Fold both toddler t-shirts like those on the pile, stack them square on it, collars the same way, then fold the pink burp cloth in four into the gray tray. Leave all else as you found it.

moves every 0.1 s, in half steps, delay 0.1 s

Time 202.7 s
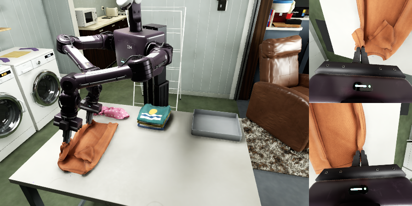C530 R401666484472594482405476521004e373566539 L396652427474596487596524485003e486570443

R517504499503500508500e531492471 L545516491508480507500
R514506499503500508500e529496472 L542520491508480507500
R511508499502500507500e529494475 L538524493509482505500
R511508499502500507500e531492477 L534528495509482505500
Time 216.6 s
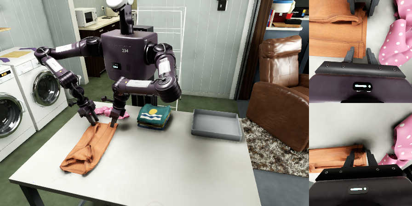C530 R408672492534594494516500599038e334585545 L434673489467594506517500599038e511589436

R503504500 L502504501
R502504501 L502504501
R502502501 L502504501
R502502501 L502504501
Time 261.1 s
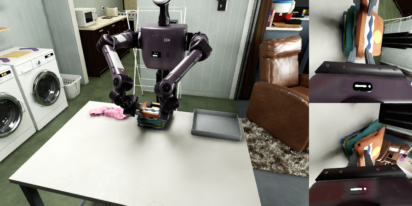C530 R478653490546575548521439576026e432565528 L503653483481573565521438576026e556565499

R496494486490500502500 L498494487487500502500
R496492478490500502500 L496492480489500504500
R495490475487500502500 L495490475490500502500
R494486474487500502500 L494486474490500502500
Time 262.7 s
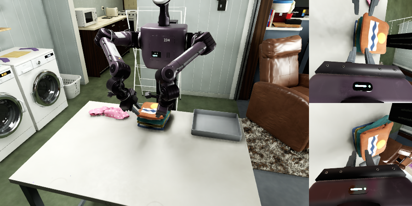C530 R475642477543584532523456587026e430557530 L501643471477584549523455586026e558558500

hold
B500497500
B501489500
B502478501
R493500505 B502467501
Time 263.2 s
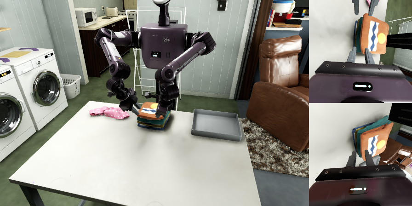C530 R472642478542585532523456587026e426557530 L497643471477584549523455586026e554558500

B502457500
B503450500
B504445501
B504441501
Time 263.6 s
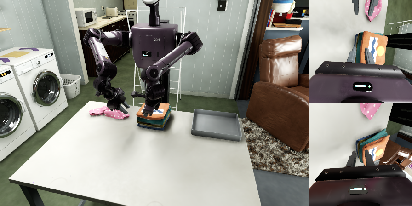C530 R449642481543584532523456587026e405557533 L475643475477584549523455586026e533558504

B504439501
B504439502
B504441501
L502498504 B503445501
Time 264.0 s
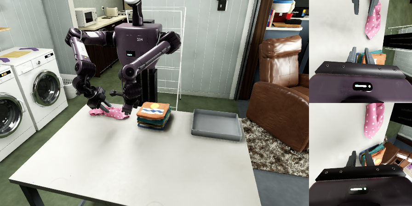C530 R427642485543584532522456587026e379557537 L452643479477584549522455587026e507558508

B503452501
B502459501
B502468500
B501479500
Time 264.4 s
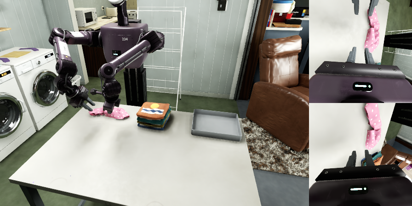C530 R406642488543584532522456587026e361557540 L432643482477584549522455587026e489558511

B501490500
hold
hold
hold
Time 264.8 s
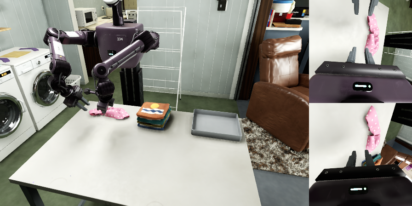C530 R403642489543584532522456587026e358557540 L429643482477584549522455587026e486558512

hold
hold
hold
hold
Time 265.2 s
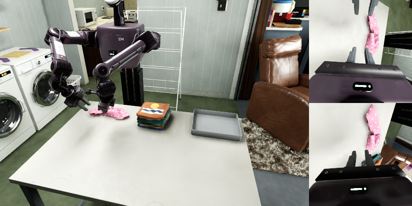C530 R403642489543584532522456587026e358557540 L429643482477584549522455587026e486558512

hold
hold
R496500510496502499500
R491502516490502496497
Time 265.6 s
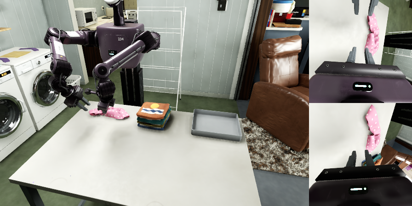C530 R403642489543585532522456587026e356558541 L429643482477584549522455587026e486558512

R490504523487504494500
R495504527487504494500
R498508530487504494500
R501512533485504493500
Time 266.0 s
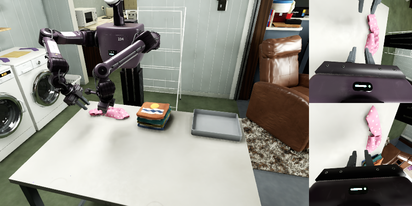C530 R401644493547585523523464590023e341560549 L428643483477584549522455587026e486558512

R504514535485504493500
R507514538485504493496
R511516539484506494500
R513520537484506494500
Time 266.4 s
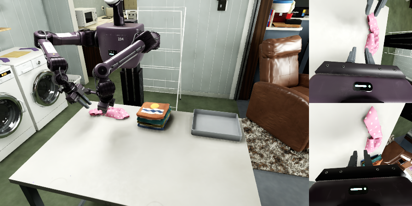C530 R402648502552585509525474593019e329565559 L428643483477584549522455587026e486558512

R514520536484504491500
R517522536484504491500
R518522534482504493500
R518520531484506494497
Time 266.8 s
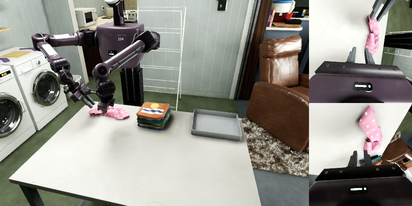C530 R405652508557582498527483595019e321571568 L428643483477584549522455587026e486558512

R519520527485506493500
R520520523485504493500
R518520519487504494500
R517520514487504494500
